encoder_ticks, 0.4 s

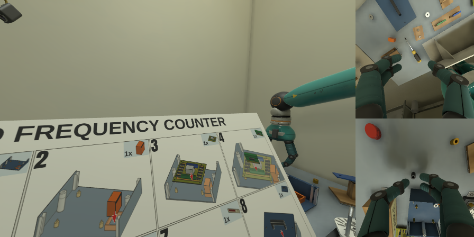R joints 73 75 -78 60 -79 75 -15, 508 -531 61, 0 1 -100, -97 -24 0, 21, tips 0 -20 146, 12 18 147, -12 18 147. L joints 111 72 -75 104 -67 98 -62, 422 213 316, 0 1 -100, -50 -87 -1, 55, tips 0 37 145, 12 -36 147, -12 -36 147. Torso joints 481. Base. Camera 197 -27 279, 95 -29 -11, -29 -96 0
2884,2904,1158,2729,1154,2902,1881,21,0,-20,146,12,18,147,-12,18,147,3306,2864,1193,3232,1289,3166,1345,55,0,37,145,12,-36,147,-12,-36,147,481,0,0,2048

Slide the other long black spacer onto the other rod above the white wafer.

2872,2895,1158,2721,1151,2886,1875,21,0,-20,146,12,18,147,-12,18,146,3306,2863,1193,3232,1289,3166,1345,56,0,36,145,12,-35,147,-12,-35,147,481,0,0,2048
